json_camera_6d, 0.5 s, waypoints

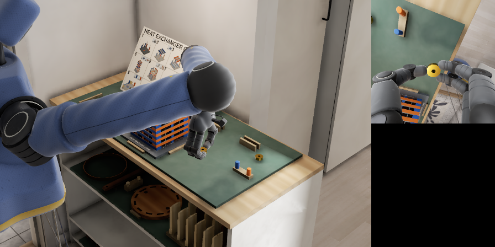R 57 99 1987, 0 85 52, -55 44 -71, 19, tips 0 -23 158, 15 19 160, -15 17 160. Camera 1247, 0 -85 -52
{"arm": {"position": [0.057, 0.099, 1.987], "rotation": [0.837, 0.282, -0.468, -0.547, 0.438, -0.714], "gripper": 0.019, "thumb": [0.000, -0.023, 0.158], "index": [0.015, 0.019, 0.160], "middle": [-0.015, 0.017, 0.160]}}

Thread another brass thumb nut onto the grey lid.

{"arm": {"position": [0.029, -0.008, 2.052], "rotation": [0.923, -0.200, 0.328, 0.384, 0.479, -0.789], "gripper": 0.005, "thumb": [0.000, -0.017, 0.156], "index": [0.015, 0.013, 0.157], "middle": [-0.015, 0.012, 0.158]}}
